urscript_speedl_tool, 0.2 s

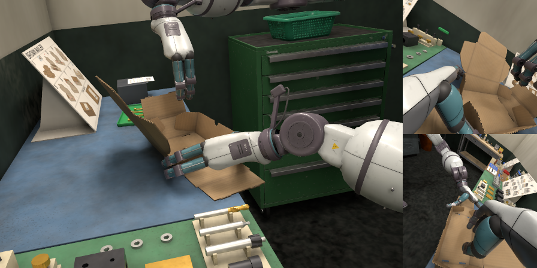R -66 232 883, -3 98 17, 21 17 -96, 38, tips 21 29 154, 30 88 155, 6 87 154. L -21 365 759, -40 49 78, 89 0 46, 119, tips 21 45 130, 30 -160 130, 6 -161 131. Base. Camera 1243, -3 38 92, 100 9 0

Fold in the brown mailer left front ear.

speedl(in_tool([0.009, 0.101, 0.187, 0.02, -0.02, -0.01]), a=5) # right
rq_move(173) # right
set_thumb([0.000, 0.000, 0.000]) # right
set_index([0.000, 0.000, 0.000]) # right
set_middle([0.000, 0.000, 0.000]) # right
speedl(in_tool([0.000, 0.000, 0.000, 0.00, 0.00, 0.00]), a=5) # left
rq_move(0) # left
set_thumb([0.000, 0.000, 0.000]) # left
set_index([0.000, 0.000, 0.000]) # left
set_middle([0.000, 0.000, 0.000]) # left
set_base([0.000, 0.000, 0.00])
